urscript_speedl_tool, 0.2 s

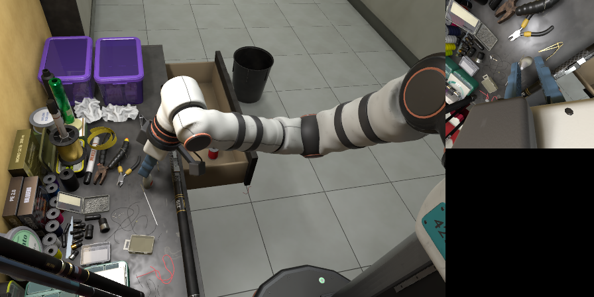R -106 558 393, -37 93 -4, 27 15 95, 28. Camera 1344, 8 77 64, 99 -10 0

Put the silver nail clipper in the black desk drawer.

speedl(in_tool([0.070, 0.031, -0.106, -0.12, 0.03, 0.20]), a=5)
rq_move(179)
